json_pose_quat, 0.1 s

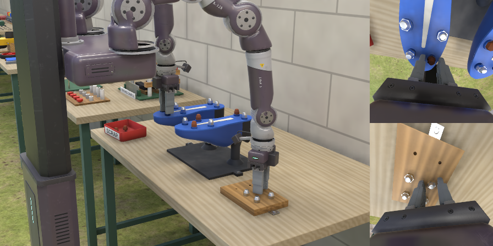R 388 -324 35, 0 0 -100, 86 50 0, 30. L 284 69 192, 0 1 -100, 0 -100 -1, 30. Base. Camera -439 -1363 641, 46 84 -30, 87 -49 -1
{"right": {"position": [0.388, -0.324, 0.035], "rotation": [0.000, 0.499, 0.867, 0.002], "gripper": 0.030}, "left": {"position": [0.284, 0.069, 0.192], "rotation": [0.003, -1.000, 0.001, 0.000], "gripper": 0.030}, "base": [0.000, 0.000, 0.000]}

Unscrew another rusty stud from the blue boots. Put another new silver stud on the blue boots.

{"right": {"position": [0.388, -0.324, 0.034], "rotation": [0.001, 0.499, 0.867, 0.002]}, "left": {"position": [0.285, 0.070, 0.191], "rotation": [0.001, -1.000, 0.001, 0.000]}}
